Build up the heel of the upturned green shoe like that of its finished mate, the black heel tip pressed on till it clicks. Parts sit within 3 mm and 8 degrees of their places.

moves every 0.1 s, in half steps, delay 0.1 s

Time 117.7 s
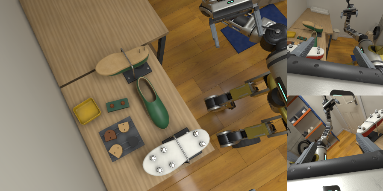C574 R568642334516517403408538492110e570699414 L575640236470522593595499531110e631688187

hold
B505500503
B518500509
B534501517
B547501523
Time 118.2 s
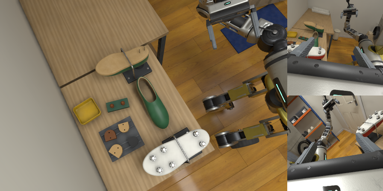C574 R563642332517517403408537490110e566699412 L573640233468522592594499533110e630688186

B552501526
B550501526
B541501521
B526500513
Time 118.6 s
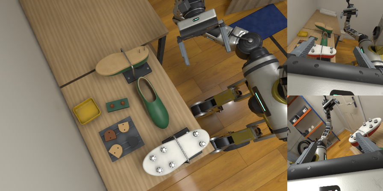C574 R541642318525517405409538483110e540699400 L558640221462522590592498540110e619688179

hold
hold
B496500498
B490500495
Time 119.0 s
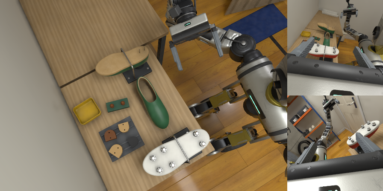C574 R537642316526517405409538482110e531699395 L556640219460522589591499541110e616688177

B490501495
hold
hold
hold
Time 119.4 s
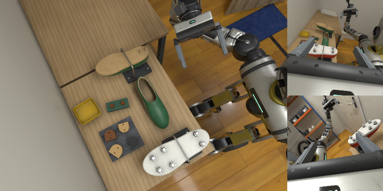C574 R540642318525517405409538483110e535699397 L558640220461522589592499540110e618688178

hold
hold
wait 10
B498500499
B496500498
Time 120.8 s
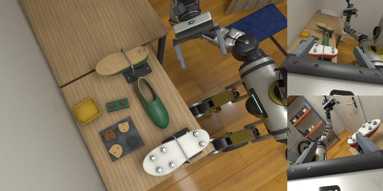C574 R540642318525517405409538483110e535699397 L557640220461522589592499540110e617688178

B494500497
B495500498
R500498500 L500498500 B502500501
R500488500e500488500 L500488500e500488500
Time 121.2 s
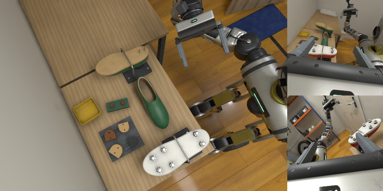C574 R542642319525517405409538483110e537699398 L559640222462522590592499540110e619688178

R496472498e499472499 L497474497e500472500
R501456501e497458497 L501456501e496458501
R503452500e497454497 L501450501e493456501
R499456499e499456499 L497456500e496456501
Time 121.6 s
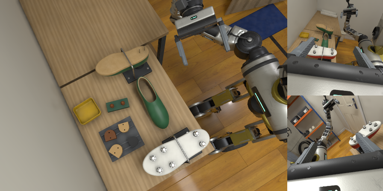C574 R541636318525517405409538483110e536694397 L558634221462522590592499540110e617683178

R500460500e500460500 L500460500e500460500
R501462501e501462501 L501462499e501462499
R500466500e504466504 L500466500e506464497
R500480500e506478506 L500480500e509474497
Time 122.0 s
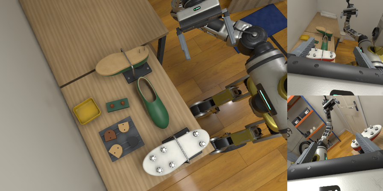C574 R541627318525517405409538483110e536684397 L558625221461522590592499540110e617674178

hold
hold
hold
hold
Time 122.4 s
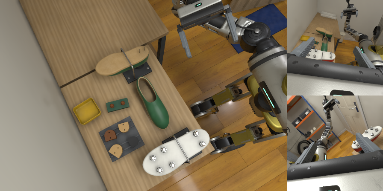C574 R541625318525517405409538483110e536682398 L558623221461522590592499540110e618671178

R496500498
R479500490499502499500
R455500479497506494500
R429502466497510491500
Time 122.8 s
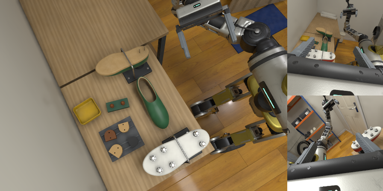C574 R539625318524516404409538483110e536682397 L558622221461522590592499540110e618671178

R410506456499512490500
R402514447500514492500
R402520444502516490494
R405528441504516490500
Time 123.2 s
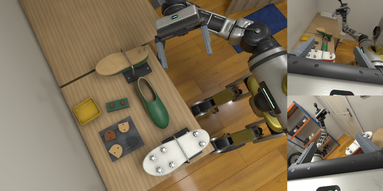C574 R522626309518514403411544490110e532682391 L558622221461522590592499540110e618671178

R408534439509516492489
R412540434510516493500
R418548434511516495493
R424556435514516495500
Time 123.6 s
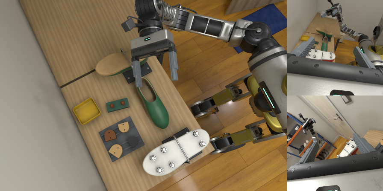C574 R502633295508519402413550502097e527680381 L558622221461522590592499540110e618671178

R427562435517516498493
R432568435518514499500
R436574436521514499494
R443580438524514502500
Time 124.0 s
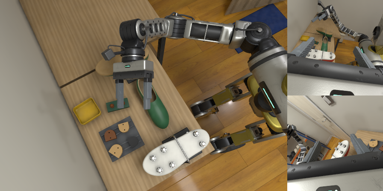C574 R488644283500529404415551515083e524679371 L558622221461522589592499540110e618671178

R449586441525512503500
R453590445527510505500
R457594450530510508500
R464600454531510509500
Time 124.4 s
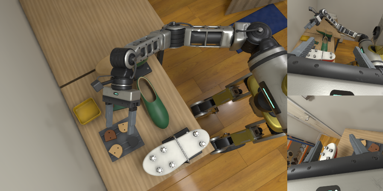C574 R475665269491547412417545533077e523677361 L558622221461522589592499540110e618671178

R468604458532508511497
R471608464532506513497
R474608470534506515500
R476604478534506515500
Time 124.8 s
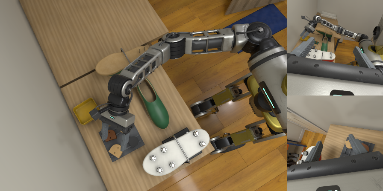C574 R468687259482565426416529546074e523677350 L558622221461522590592499540110e618671178

R479594484532504516500
R485578490527502513500
R489562494521500510500
R493544498515500507500
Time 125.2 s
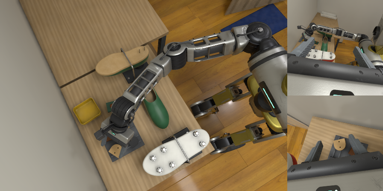C574 R463707255472578444415508553074e524679341 L558622221461522590592499540110e618671178

R496528498510500504500
R497512500506500503500
hold
R500500500
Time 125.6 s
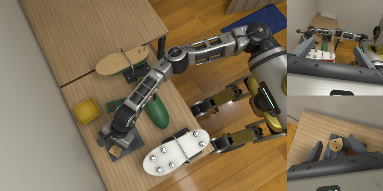C574 R462714255469581450415500553074e525680337 L558622221461522590592499540110e618671178

hold
R500504500500500500494
R503518497
R506534494
R506542494
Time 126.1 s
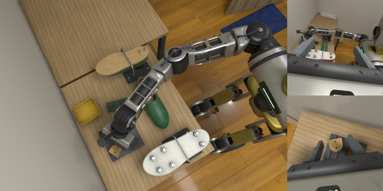C574 R462715255469581450415500553068e525680337 L558622221461522590592499540110e618671178

R504540496
R501534499
R500528500
R500522500
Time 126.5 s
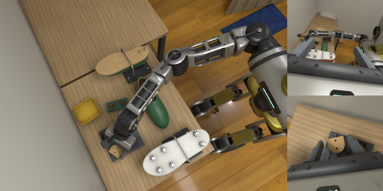C574 R463724254469581450415500553068e526685337 L558622221461522590592499540110e618671178

R500514500
R500506500
hold
R500500500500500500473
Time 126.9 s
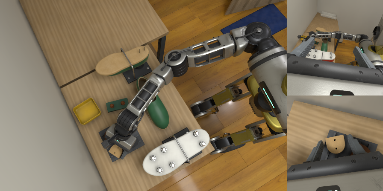C574 R463727254469581450415500553068e526686337 L558622221461522590592499540110e618671178

hold
hold
hold
hold
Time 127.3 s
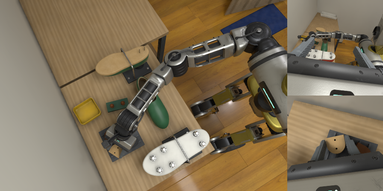C574 R463727254469581450415500553052e526686337 L558622221461522590592499540110e618671178

hold
R503474506
R505444514
R511424534
R517420553499502499500e487482565
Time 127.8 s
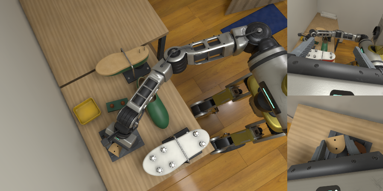C574 R464719256469581450415500553052e525684339 L558622221461522590592499540110e618671178

R522424570499506499500
R526432583500508500500
R528442590500512500500
R530450593501516499500
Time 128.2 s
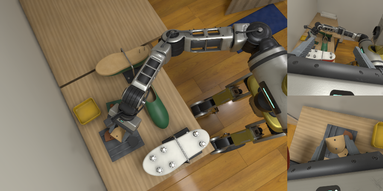C574 R469704272466580451418500557052e523680356 L558622221461522590592499540110e618671178

R532456597501516499500
R532462600501516499500
R533466601500518497500
R533470601501518499500
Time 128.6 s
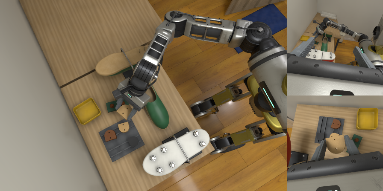C574 R476695293460581456426500567052e525678375 L558622221461522590592499540110e618671178

R534474603501518499500
R533478604501518499500
R533482604499518499500
R534486605500518500500
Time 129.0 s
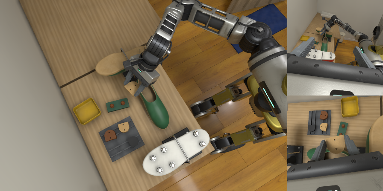C574 R483689315455581462435499576052e533676393 L558622221461522590592499540110e618671178

R534490605501518499500
R534492605501518499500
R532496603500516497500
R530500595499512499500
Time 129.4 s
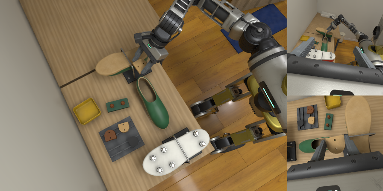C574 R489687334451581468445499583052e546674410 L558622221461522590592499540110e618671178

R526504585500508500500
R525508576501506499500
R521510566501504499500
R517512556
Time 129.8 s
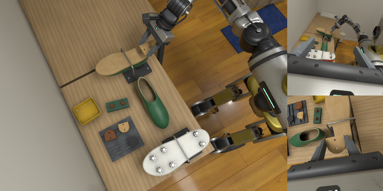C574 R496688355449581471451500587052e564671422 L558622221461522590592499540110e618671178

R513512543
R511512531
R507510521
R504506513
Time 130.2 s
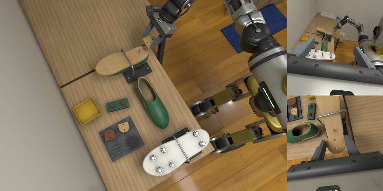C574 R499690364449581472451500587052e576668427 L558622221461522590592499540110e618671178

R501502507
hold
hold
hold
R487500490
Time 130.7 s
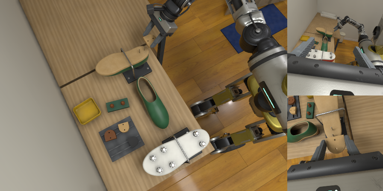C574 R499691365449581472451500587052e578667427 L558622221461522590592499540110e618671178

R475500480
R468502475
R471502478
R475504482
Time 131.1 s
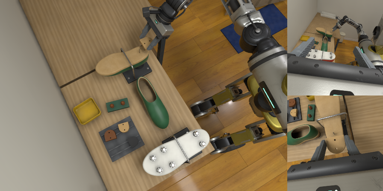C574 R495691361449581472451500587052e571669425 L558622221461522590592499540110e618671178

R479504487
R487506490
R493508496
R497508497
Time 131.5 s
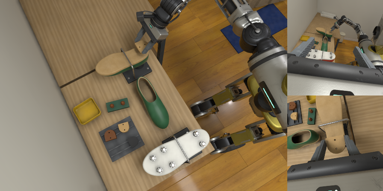C574 R490692358449581472451500587052e566671423 L558622221461522590592499540110e618671178

R499508499
R500508500
R501508501
R500510500
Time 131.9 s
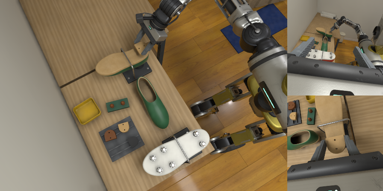C574 R490694358449581472451500587052e566671423 L558622221461522590592499540110e618671178

R500510500
R500506500
hold
hold
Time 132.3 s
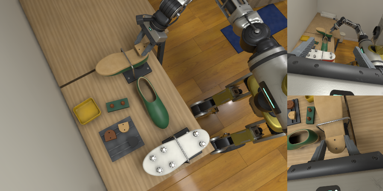C574 R490696358449581472451500587052e566671424 L558622221461522590592499540110e618671178

R500510500
R500520500
R500522500
R500518500
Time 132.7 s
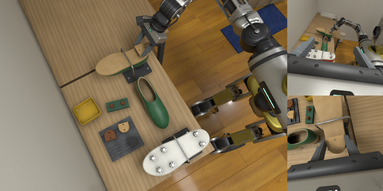C574 R490697358449581472451500587052e567671424 L558622221461522590592499540110e618671178

R500514500
R500510500500500500514
R500506500
hold
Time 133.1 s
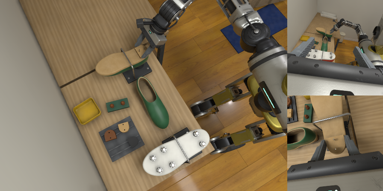C574 R490701358449581472451500587054e568671424 L558622221461522590592499540110e618671178

hold
hold
hold
R496476490
R491452476
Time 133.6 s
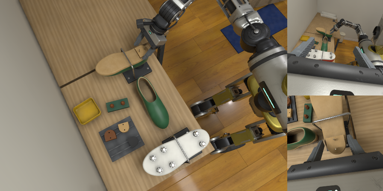C574 R490701358449581472451500587066e568671424 L558622221461522590592499540110e618671178

R480444447
R468452423500502500500e407516443 Le501500501
R461468407501504499500e400510430
R460482400501506499500
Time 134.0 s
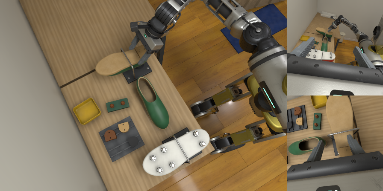C574 R485690345449581472452500588066e554674416 L558622221461522589592499540110e618671178

R460494400501508499500
R460504400500508497497
R460512400500508497500
R460516400501508499500
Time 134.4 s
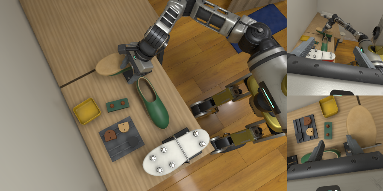C574 R476689324449583476457500590063e535675398 L558622221461522589592499540110e617671178

R461522402501510499500
R461528404500510497500
R460532406500508497500
R460536406501508499500
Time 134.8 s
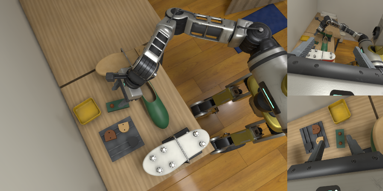C574 R467695303450584480463500593063e525675376 L558622221461522589592499540110e617671178

R461542407501508499500
R464548410500508497500
R466556419500506497500
R470560429500504500500
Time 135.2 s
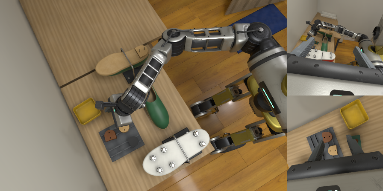C574 R459704283451586484469500595063e522675354 L558622221461522589592499540110e617671178

R474560447
R482554464
R489542483
R494530494
